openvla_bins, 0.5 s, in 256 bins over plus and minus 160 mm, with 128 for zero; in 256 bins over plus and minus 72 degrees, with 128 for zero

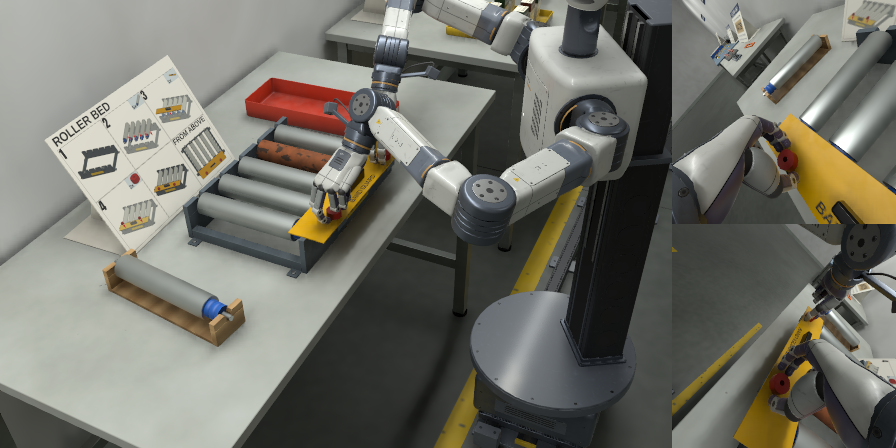R 106 -160 1729, 5 79 61, -37 58 -73, 39, tips 16 20 124, 24 74 125, 6 73 125, -9 39 61, -22 40 55. L -5 -28 1563, 5 80 60, 72 -45 53, 38, tips 15 -19 124, 24 -73 125, 6 -73 125, -9 -40 62, -21 -38 56. Base. Camera 1032, -5 -79 -60

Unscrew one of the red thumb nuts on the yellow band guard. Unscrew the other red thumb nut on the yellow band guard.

128 127 128 131 178 166 95 128 128 128 128 128 128 128 128 128 128 128 131 128 128 130 128 128 128 131 179 166 97 128 128 128 128 128 128 128 128 128 128 128 129 128 128 129 128 128 128
